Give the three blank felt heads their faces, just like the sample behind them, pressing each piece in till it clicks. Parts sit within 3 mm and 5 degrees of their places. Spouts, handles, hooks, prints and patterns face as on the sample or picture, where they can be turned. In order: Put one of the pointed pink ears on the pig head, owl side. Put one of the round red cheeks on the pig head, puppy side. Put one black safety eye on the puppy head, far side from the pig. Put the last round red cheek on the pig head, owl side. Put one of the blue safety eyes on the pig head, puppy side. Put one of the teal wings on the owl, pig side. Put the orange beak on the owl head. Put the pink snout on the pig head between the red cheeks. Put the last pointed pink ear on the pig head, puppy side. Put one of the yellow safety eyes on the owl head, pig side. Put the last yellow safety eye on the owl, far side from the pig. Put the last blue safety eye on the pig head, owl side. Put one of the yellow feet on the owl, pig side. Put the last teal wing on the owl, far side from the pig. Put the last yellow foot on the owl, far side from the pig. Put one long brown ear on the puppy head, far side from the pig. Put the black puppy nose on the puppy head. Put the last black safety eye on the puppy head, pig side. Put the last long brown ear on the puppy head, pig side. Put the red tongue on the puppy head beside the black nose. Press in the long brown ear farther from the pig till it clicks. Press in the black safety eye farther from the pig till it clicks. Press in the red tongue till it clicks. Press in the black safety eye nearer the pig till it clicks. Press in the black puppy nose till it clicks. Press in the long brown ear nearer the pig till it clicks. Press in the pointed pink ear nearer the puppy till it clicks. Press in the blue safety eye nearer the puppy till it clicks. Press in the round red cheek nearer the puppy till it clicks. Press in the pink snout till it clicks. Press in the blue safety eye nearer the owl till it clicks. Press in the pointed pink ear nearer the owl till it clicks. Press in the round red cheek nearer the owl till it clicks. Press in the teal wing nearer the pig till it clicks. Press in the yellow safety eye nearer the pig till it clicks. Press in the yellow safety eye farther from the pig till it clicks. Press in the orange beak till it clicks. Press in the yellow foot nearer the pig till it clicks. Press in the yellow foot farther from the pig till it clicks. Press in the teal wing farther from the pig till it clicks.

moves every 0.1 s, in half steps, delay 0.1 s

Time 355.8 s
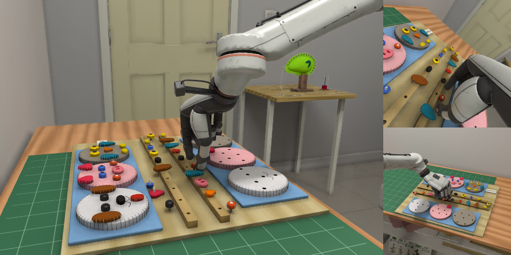C516 R504572437498600509461491591024t521536677i521600679m509562606r486557593l470556585e616473425

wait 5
R502498500
hold
hold
hold
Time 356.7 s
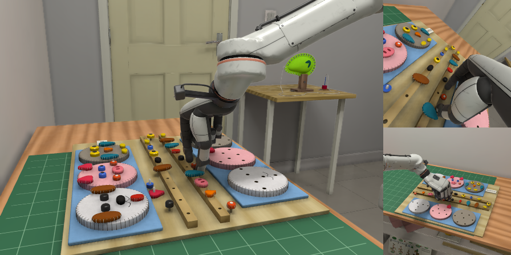C516 R503573437498600509461491591024t521536677i521600679m509562606r486557593l470556585e616473424

Rt500505500i500495500
hold
Rt500505500i500495500
Rt500505500i500495500
Rt499505500i500495500
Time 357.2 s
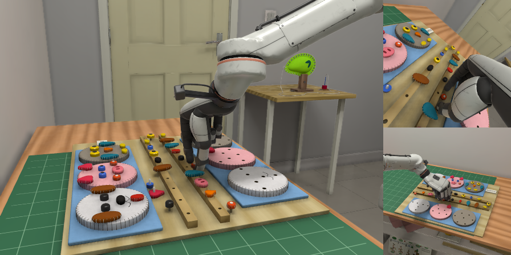C516 R503573437498600509461491591016t522541677i522595679m509562606r486557593l470556585e616473424

Ri500495500
Rt500505500i501495500
Rt500505500i500495500
Rt500505500i500494500
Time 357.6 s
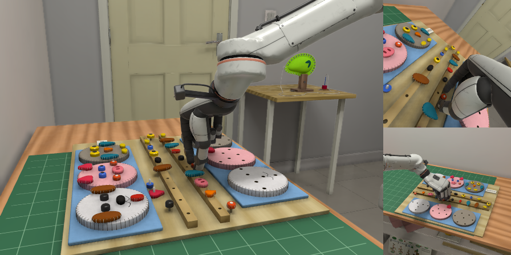C516 R503573437498600509461491591007t521547677i522589679m509562606r486557593l470556585e616473424

Rt500505500i501494500
Rt500505500i501494500
Rt500501499i501497499
Rt500504498i501493497m500500498r500500498l500500498
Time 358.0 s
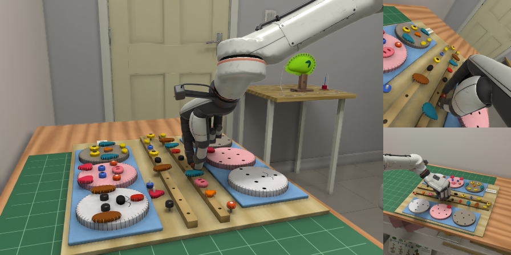C516 R503573437498600509461491591002t521551677i522586680m509562606r486557593l470556585e616473424

Rt500506498i501491497m500499495r500500496l501500496
R502494500t501507498r500500496
R502486500t501506498i501494498m500500495r500500496l501501496
R500476500t501504499i500496499m500500495r500500496l500501496
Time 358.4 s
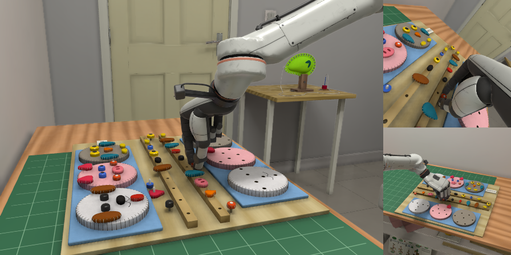C516 R504572437498600509461491591001t521550677i523583679m509561601r486557590l470556581e616473424

R500466502r500501497
R513460504500496500500m500501497r500502498l500501498
R532460507500490500500i501495499
R555468511500480500500
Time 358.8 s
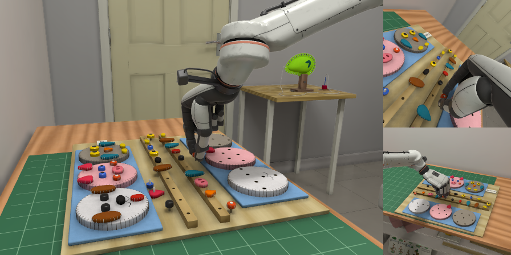C516 R506564437498600509457491590002t521550677i522584679m509562596r486558586l469557577e622470426

R573484514500470500500
R584494516500466500500
R588498517500464500500t501506498i500494498
R580500515500466500500t501507498m500500499r500500499l501500499
